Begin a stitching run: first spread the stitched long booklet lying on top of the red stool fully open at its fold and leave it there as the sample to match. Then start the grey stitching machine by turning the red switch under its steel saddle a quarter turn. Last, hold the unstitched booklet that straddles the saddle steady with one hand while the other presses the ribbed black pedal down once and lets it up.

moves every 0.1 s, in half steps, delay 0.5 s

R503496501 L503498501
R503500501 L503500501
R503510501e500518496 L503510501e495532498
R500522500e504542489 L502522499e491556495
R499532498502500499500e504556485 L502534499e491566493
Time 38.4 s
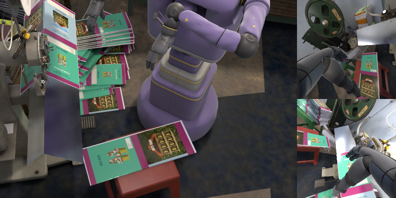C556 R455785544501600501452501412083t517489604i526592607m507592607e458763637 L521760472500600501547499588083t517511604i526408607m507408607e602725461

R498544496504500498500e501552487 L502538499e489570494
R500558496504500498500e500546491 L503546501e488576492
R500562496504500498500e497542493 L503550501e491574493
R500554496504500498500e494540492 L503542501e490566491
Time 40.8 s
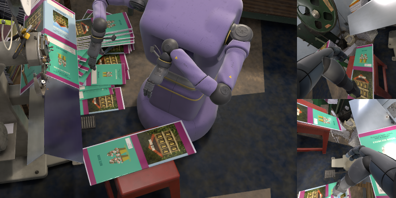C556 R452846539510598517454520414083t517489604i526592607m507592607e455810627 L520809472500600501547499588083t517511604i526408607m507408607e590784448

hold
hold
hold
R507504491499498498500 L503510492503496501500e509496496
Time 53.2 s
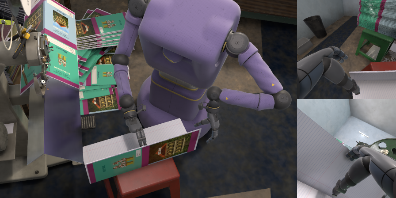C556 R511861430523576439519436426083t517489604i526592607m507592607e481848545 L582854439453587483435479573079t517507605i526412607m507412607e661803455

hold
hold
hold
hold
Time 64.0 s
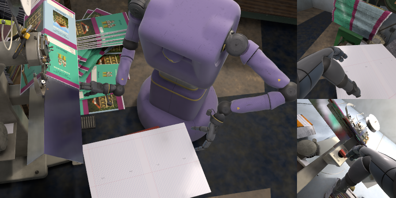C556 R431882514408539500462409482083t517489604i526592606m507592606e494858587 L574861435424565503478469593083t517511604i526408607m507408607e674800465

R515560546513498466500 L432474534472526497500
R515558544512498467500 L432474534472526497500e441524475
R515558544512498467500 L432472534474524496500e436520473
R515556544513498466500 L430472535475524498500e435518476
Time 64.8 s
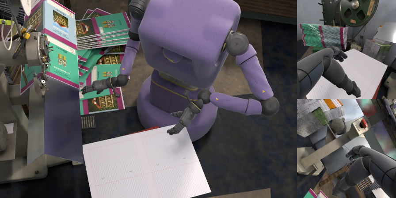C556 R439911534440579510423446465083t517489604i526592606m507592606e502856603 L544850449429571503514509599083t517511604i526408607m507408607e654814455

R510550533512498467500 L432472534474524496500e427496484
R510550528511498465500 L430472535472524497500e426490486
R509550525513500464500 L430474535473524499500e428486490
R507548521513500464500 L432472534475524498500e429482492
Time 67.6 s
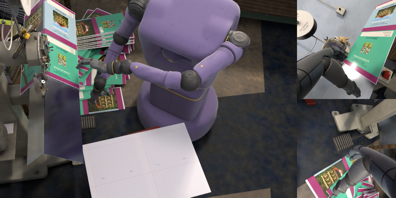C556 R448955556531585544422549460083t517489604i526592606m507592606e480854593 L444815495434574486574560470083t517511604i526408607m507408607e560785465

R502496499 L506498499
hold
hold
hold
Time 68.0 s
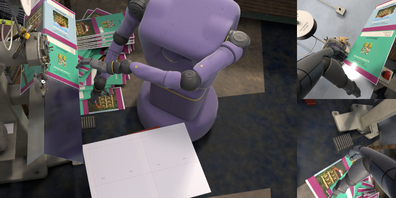C556 R448955556531585544422549460083t517489604i526592606m507592606e480854593 L444815495434574486574560470083t517511604i526408607m507408607e559785465

hold
R503498501 L503500501
R503510503e505516496 L503510501e499536494
R503526503e507534497 L503528501503502501500e499572487
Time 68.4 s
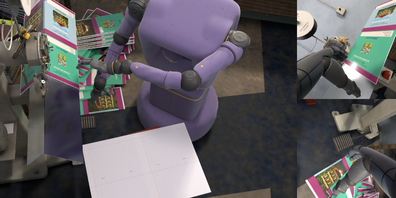C556 R448955556531585544422549460083t517489604i526592606m507592606e480854593 L445815495434574486574560470083t517511604i526408607m507408607e560785465

R503540503502500499500e508544492 L501544497e496592486
R501548502e506546484 L500548500e496600491
R499546503e504546485 L503546503e495594493
R501538502e503542492 L503538501e494580492
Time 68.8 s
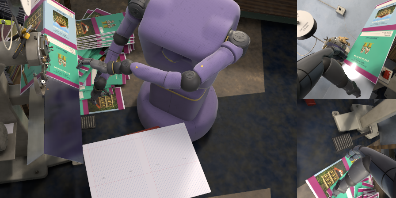C556 R448955556531585543422549460083t517489604i526592606m507592606e480854593 L444815495434574486574560470083t517511604i526408607m507408607e560785465

R500532500e501540497 L503532501e492570492
R500534500e502540495 L502534504e491574495
R500536500e502542495 L502534504e492576497
R500534500e502542495 L503534503e493578499
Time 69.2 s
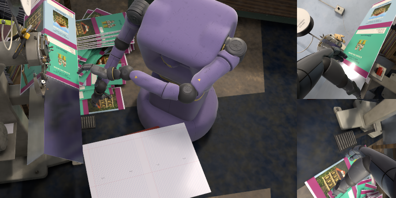C556 R449966557531584544423550461083t517489604i526592606m507592606e482862591 L444826495435575488574560470083t517511604i526408607m507408607e559804462

R499532498e504540494 L504532505498500501500e493580503
R501526497e506538499 L502522506e490576507
R498512496499500503500e508528503 L502508506499500503500e491558508
Re506512499 L503498503e497530508
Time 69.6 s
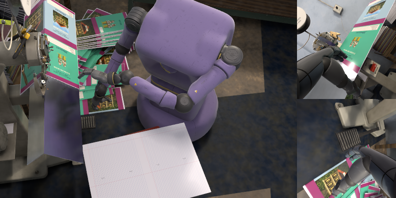C556 R449974557531584544423550460083t517489604i526592606m507592606e483871591 L444835495435575488574560470083t517511604i526408607m507408607e558821460

L503492503498500501500e501508506
hold
hold
R502498499
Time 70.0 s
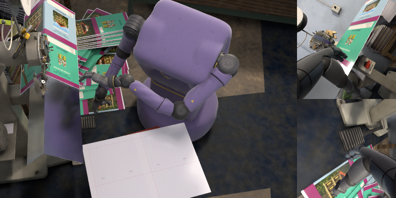C556 R448981556531584544423549460083t517489604i526592606m507592606e484880591 L444842495435575487574560470083t517511604i526408607m507408607e556839461

hold
hold
hold
hold
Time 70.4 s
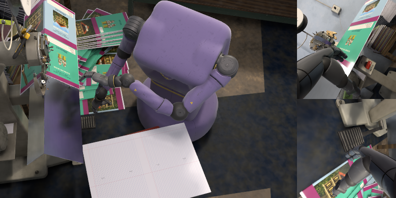C556 R448981556530585544422549460083t517489604i526592606m507592606e485882591 L445841495434574487574560470083t517511604i526408607m507408607e555843462

hold
hold
hold
hold
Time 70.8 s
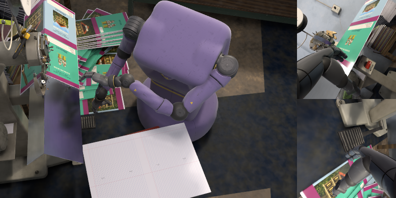C556 R448981556530585544422549460083t517489604i526592606m507592606e485882591 L445841495434574487574560470083t517511604i526408607m507408607e556843462

hold
hold
hold
hold
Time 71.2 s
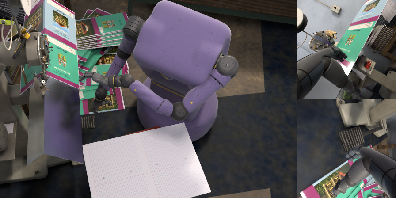C556 R448981556530585544422549460083t517489604i526592606m507592606e485882591 L445841495434574487574560470083t517511604i526408607m507408607e556843462

hold
hold
hold
hold
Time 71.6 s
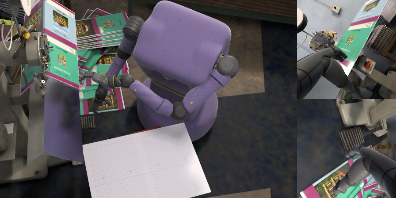C556 R448981556530585544422549460083t517489604i526592606m507592606e485882591 L445841495434574487574560470083t517511604i526408607m507408607e556843462

hold
hold
hold
hold
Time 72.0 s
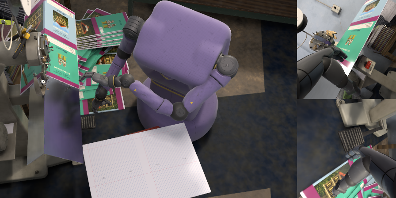C556 R448981556530585544422549460083t517489604i526592606m507592606e485882591 L445841495434574487574560470083t517511604i526408607m507408607e556843462

hold
hold
hold
hold
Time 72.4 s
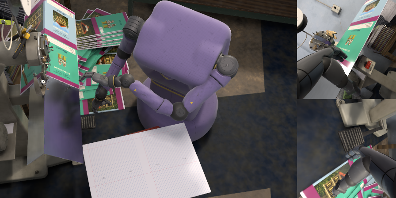C556 R448981556530585544422549460083t517489604i526592606m507592606e485882591 L445841495434574487574560470083t517511604i526408607m507408607e556843462

hold
hold
hold
hold
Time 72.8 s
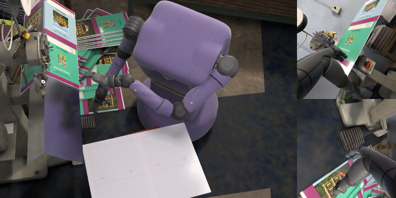C556 R448981556530585544422549460083t517489604i526592606m507592606e485882591 L445841495434574487574560470083t517511604i526408607m507408607e556843462

hold
hold
hold
hold
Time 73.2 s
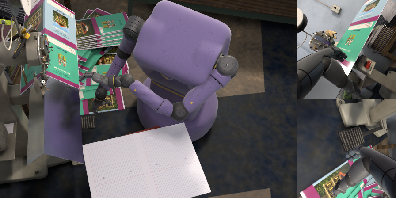C556 R448981556530585544422549460083t517489604i526592606m507592606e485882591 L445841495434574487574560470083t517511604i526408607m507408607e556843462

hold
hold
hold
Rt506503501i500502500m500502500
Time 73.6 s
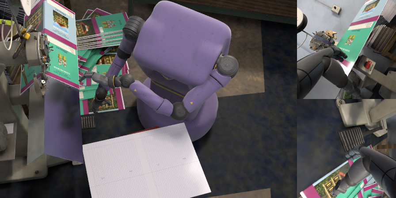C556 R448981556530585544422549460083t517489604i526592606m507592606e485882591 L445841495434574487574560470083t517511604i526408607m507408607e556843462

Rt531522501i500511497m500511497
Rt549548490i500518494m500518494
Rt542570472i500528486m500528486
Rt509575461i500523486m500523486
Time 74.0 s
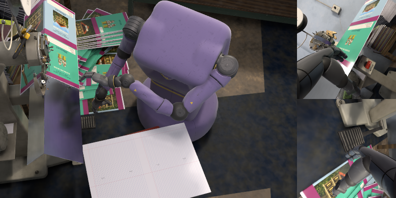C556 R448981556530585544422549460083t517489604i526592606m507592606e485882591 L445841495434574487574560470083t517511604i526408607m507408607e556843462

Rt485556468
Ri500508492m500508492
Rt490509495i500506493m500506493
Rt494503499
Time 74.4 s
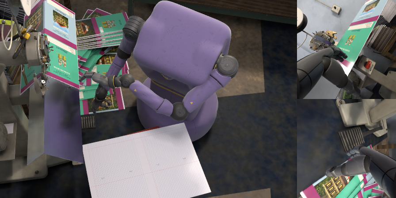C556 R448981556530585544422549460071t559520601i526606602m507606602e485882591 L445841495434574487574560470083t517511604i526408607m507408607e556843462

hold
R500498500 L498500501
R501504502t499501500 L484506503501500502500e490488502
R503510501t500501499 L474514505e485478505
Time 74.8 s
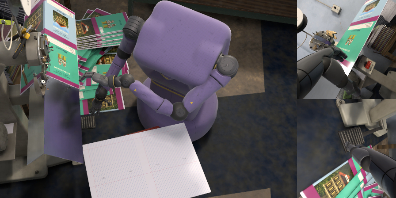C556 R448981556530585544422549460025t555586565i526626588m507626588e485882591 L445841495434574487574560470083t517511604i526408607m507408607e556843462

R503512501499500498500 L473514503503500501500e484480509
R503512501 L479510502e487486510
R503514501t500500499 L485510500e489488505
R502512499t500499500 L489508500e492488501
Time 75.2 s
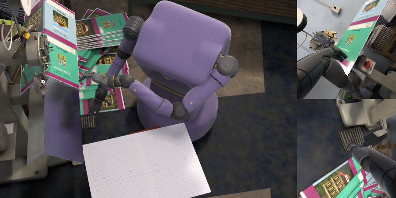C556 R448982556530585544422549460026t551587564i526629584m507629584e485882591 L444842495434574487574560470083t517511604i526408607m507408607e555843462

R502510499t499500500 L491506500e493488503
R500508500 L493506499e494488502
R501506502 L495508498e496488500
L494510496e495488498
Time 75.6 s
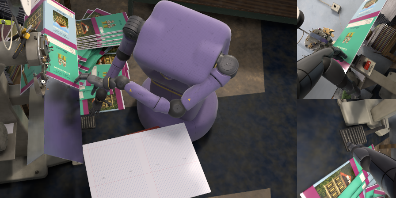C556 R448985556531584544423549460026t552588563i526629584m507629584e484882589 L438846496434574488574561471083t517511604i526408607m507408607e552839464

hold
R500498500
L497508497
hold
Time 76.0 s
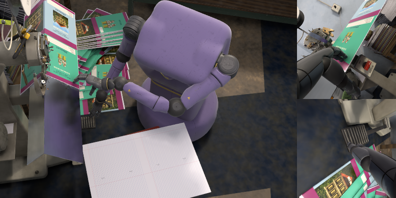C556 R449988556531584544423549460026t551588563i526629584m507629584e484883586 L436846496432573488572562470083t517511604i526408607m507408607e551836464

hold
hold
Ri500500501
hold
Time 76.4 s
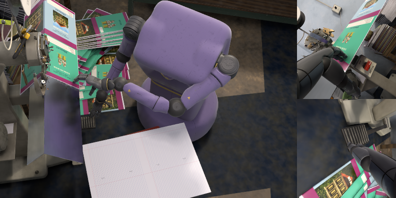C556 R449988556531584544423549460026t551588563i526630584m507630584e484883585 L436846496432572489571563470083t517511604i526408607m507408607e551836464

R500502500i500499502
R500510500i500500501
R502518499
R503524501
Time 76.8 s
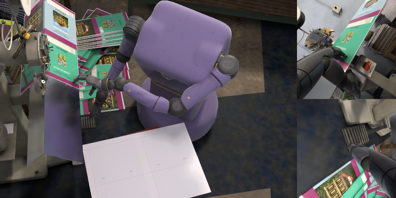C556 R449988556531584544423549460026t551588563i526630584m507630584e484883585 L436846496432572489572563470083t517511604i526408607m507408607e551836464

R503528501
R502532499
R502532499 L495508498
R502530499
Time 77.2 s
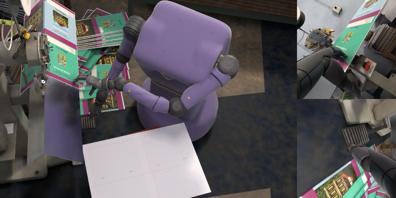C556 R449990556531585543422549460026t551588563i526630585m507630585e484883584 L436846496432572489572563470083t517511604i526408606m507408606e551836464

R502524499
R504514498
R504506498
R504500498502500495500
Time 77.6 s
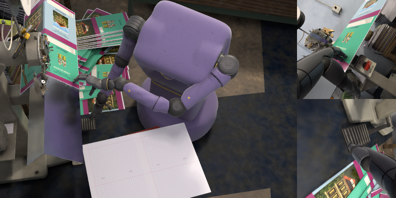C556 R448996556530585543422548460026t551588563i526630585m507630585e482884577 L436846496432572489572563470083t517511604i526408606m507408606e551836464

hold
hold
hold
hold
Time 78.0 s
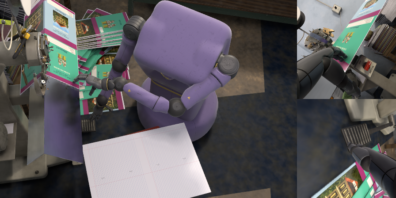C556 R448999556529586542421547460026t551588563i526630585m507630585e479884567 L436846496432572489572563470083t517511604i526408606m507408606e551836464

hold
hold
R504492498
R502482499 Li500501500m500501500
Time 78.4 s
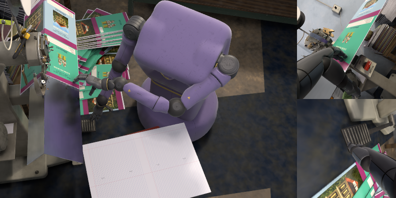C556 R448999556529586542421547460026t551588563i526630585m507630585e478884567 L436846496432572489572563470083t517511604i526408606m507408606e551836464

R503474501
R503468501
R503462501 L497508497
R503460501
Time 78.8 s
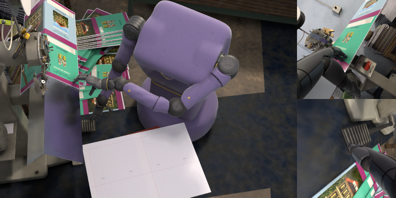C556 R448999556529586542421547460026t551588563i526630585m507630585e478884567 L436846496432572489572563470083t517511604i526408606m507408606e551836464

R505456502
R510450502
R515440504
R517432504502500499500 L498506496i500500501m500500501
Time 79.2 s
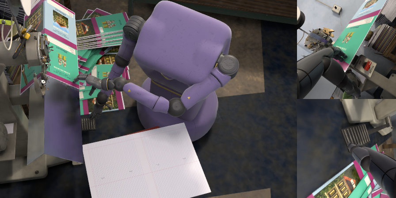C556 R449994556530586542422547460026t551588563i526630585m507630585e482884578 L436846496432572489572563470083t517511604i526408606m507408606e551836464

R519430503i500500499 L508498494e502482488
R519434503 L519490489e508470473
R515450504 L531476476e519456454
R510470502 L542468462e529446442
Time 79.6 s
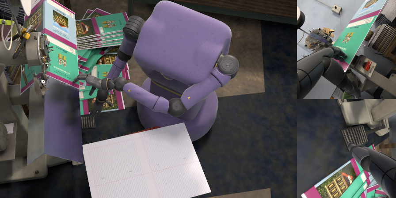C556 R450984556531585543422549460026t551588563i526630585m507630585e486883588 L436846496432572489572563470083t517511604i526408606m507408606e551836464

R504484500 L545466454501500497500e535446441
L543468453e537458449
L531474467e529474466
L520484480
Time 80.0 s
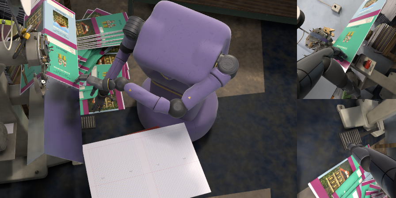C556 R454970557531585543422549460026t551588563i526630585m507630585e490879600 L438845494433573488573562470083t517511604i526408607m507408607e552833461

L509492492
hold
hold
hold
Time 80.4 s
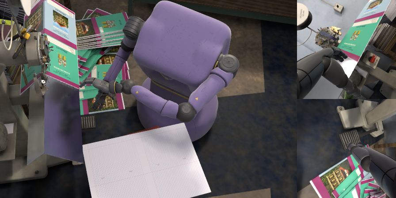C556 R455968557531584543422549460026t551588563i526630585m507630585e491878603 L447838484434574488573561471083t517511604i526408607m507408607e559823448

hold
hold
hold
hold
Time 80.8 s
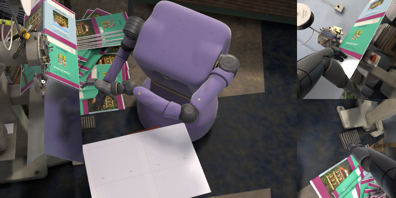C556 R455968557531584543422549460026t551588563i526630585m507630585e491878602 L448837483434574488573561470083t517511604i526408607m507408607e562821446

hold
hold
hold
hold
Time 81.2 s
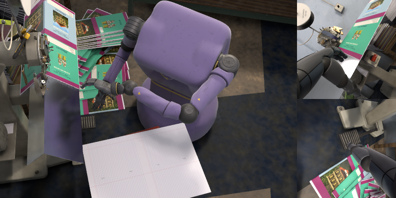C556 R455968557531584543422549460026t551588563i526630585m507630585e491878602 L448837483434574488573561470083t517511604i526408607m507408607e562821446

hold
hold
hold
hold
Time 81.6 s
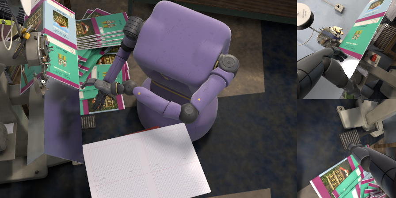C556 R455968557531584543422549460026t551588563i526630585m507630585e491878602 L448837483434574488573561470083t517511604i526408607m507408607e562821446

hold
hold
hold
hold
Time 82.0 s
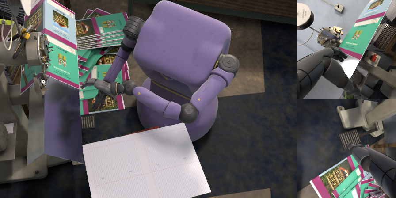C556 R455968557531584543422549460026t551588563i526630585m507630585e491878602 L448837483434574488573561470083t517511604i526408607m507408607e562821446

hold
hold
hold
hold
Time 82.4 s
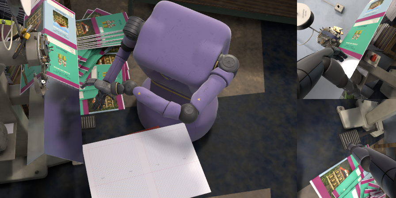C556 R455968557531584543422549460026t551588563i526630585m507630585e491878602 L448837483434574488573561470083t517511604i526408607m507408607e562821446

hold
hold
hold
hold
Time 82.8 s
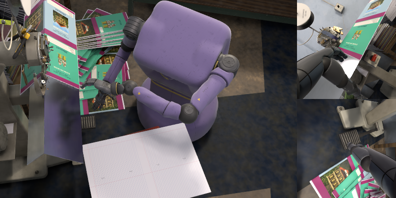C556 R455968557531584543422549460026t551588563i526630585m507630585e491878602 L448837483434574488573561470083t517511604i526408607m507408607e562821446

hold
hold
hold
hold
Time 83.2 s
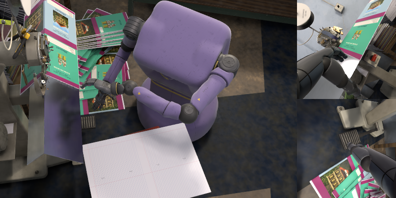C556 R455968557531584543422549460026t551588563i526630585m507630585e491878602 L448837483434574488573561470083t517511604i526408607m507408607e562821446

hold
hold
hold
hold
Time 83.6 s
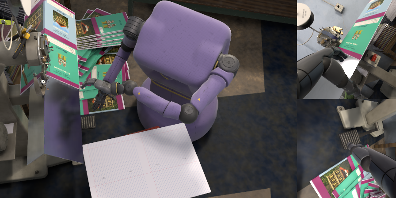C556 R455968557531584543422549460026t551588563i526630585m507630585e491878602 L448837483434574488573561470083t517511604i526408607m507408607e562821446

done
